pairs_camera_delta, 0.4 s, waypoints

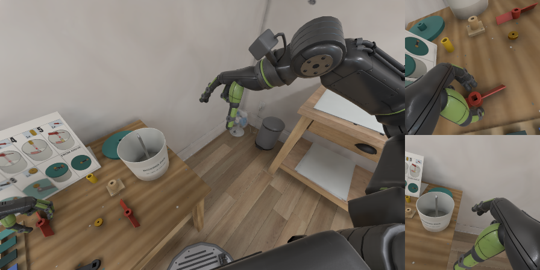R 37 -65 380, -38 71 59, -51 -69 51, 96, tips 15 -12 123, 24 105 124, 6 106 125, -10 40 66, -22 39 59. L -597 317 517, 19 84 51, -59 51 -63, 41, tips 15 -19 124, 23 -75 125, 6 -75 125, -10 -40 66, -21 -39 60. Base. Camera 622, 0 -70 -71

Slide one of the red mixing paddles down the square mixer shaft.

R: position x=+0 y=+0 z=+0 rotation rx=+0.0 ry=+0.0 rz=+0.0 thumb thumb_x=+0 thumb_y=+0 thumb_z=+0 index index_x=-1 index_y=+0 index_z=+0 ring ring_x=+0 ring_y=+0 ring_z=+0 little little_x=+0 little_y=+0 little_z=+0 | L: position x=-1 y=+6 z=+7 rotation rx=+0.2 ry=-0.2 rz=+0.0 grip=-4 thumb thumb_x=+0 thumb_y=-3 thumb_z=+0 index index_x=+1 index_y=+4 index_z=+0 middle middle_x=+0 middle_y=+4 middle_z=+0 ring ring_x=+0 ring_y=+0 ring_z=+0 little little_x=+0 little_y=+0 little_z=-1 | base forward=+0 left=+0 turn_left=+0.0
